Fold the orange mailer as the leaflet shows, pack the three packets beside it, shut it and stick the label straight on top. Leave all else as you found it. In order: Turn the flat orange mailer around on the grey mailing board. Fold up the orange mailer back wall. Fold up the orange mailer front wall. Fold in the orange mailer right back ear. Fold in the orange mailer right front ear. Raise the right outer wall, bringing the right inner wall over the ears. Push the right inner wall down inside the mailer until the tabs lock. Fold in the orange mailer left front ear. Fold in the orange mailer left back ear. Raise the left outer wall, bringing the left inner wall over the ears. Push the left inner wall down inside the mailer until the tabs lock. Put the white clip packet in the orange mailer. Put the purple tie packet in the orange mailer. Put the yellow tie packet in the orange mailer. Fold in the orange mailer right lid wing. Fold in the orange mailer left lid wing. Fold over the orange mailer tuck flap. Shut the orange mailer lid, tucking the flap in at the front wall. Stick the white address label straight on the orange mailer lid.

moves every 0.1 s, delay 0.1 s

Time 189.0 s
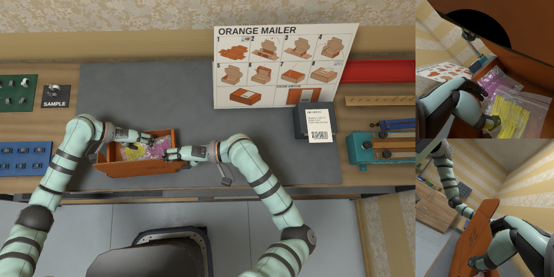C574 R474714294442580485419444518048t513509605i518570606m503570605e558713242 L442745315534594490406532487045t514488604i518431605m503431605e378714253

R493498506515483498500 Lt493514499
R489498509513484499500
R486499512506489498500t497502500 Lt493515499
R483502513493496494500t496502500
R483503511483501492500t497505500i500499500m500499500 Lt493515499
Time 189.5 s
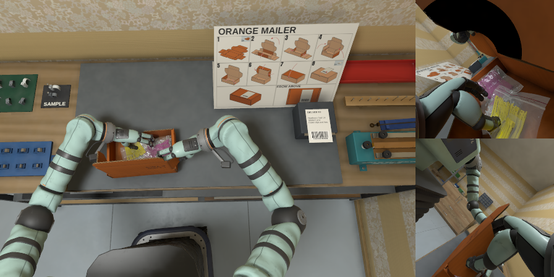C574 R470714298449585487417447481051t515506605i517569606m503570605e551709255 L443745315534594490406532487045t513489604i518431605m503431605e378714253

R485504509478504492500t499505500 Lt493516498
R487505507477506493500
R488505505477507495500i500499500
R488505503476507496500t500504500 Lt493516499
R487506501476507497500i500501500
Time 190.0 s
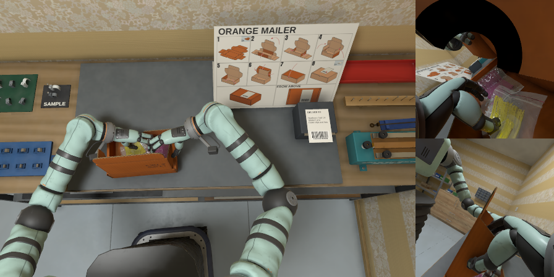C574 R464717302458581458410456504050t513506604i518569606m503569605e545703264 L443745315534594490406532487047t513490604i518431605m503431605e378714253

R485507498477508497500 Lt494514499
R485507492480511498500t500504500
R487506486484514499500 Lt494513498
R492504481489514500500t500505500e513518476 Lt494512498
R497501488494511501500
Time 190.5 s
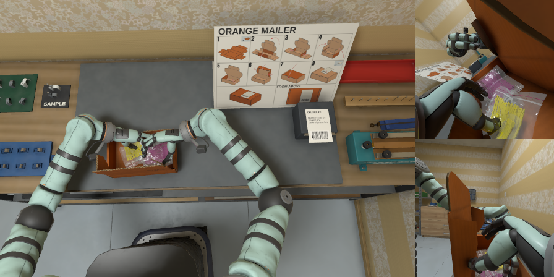C574 R457719299452562438412467534049t511507604i518569606m503569605e543706263 L443745315534594490406532487047t513491604i518431605m503431605e378714253

R500499509 Lt495511499
R503496524501501501500t503502501 Lt495510500
R510492527506496502500t503500501 Lt496508500
R515488519512492504500t503500500 Lt497507500
R517486505520490508500t502499500m500501500 Lt497507499
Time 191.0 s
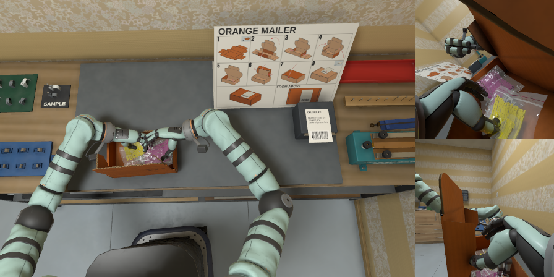C574 R459718304448561440415465539045t512511605i518569606m503569605e543707263 L442745315534594490406532487047t512490603i518431605m503431605e378715253

R517486495524490511500t500498500 Lt497506499
R516487491525491512500t499498500 Lt497506500
R515487489526491513500
R514487488526491513500 Lt497506501
R514488488525491512500
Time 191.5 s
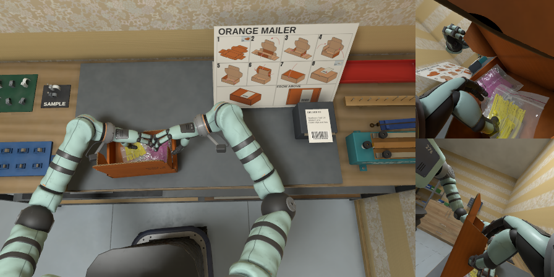C574 R468712303443572461421439502047t513510605i518569606m503570605e545708260 L442746315534594490406533487045t512488601i518431605m503431605e378715253

R514489488525490512500 Lt498506501
R514489488525490513500
R513488487525491513500
R511489484524491512500 Lt499507501
R507490480523491511500
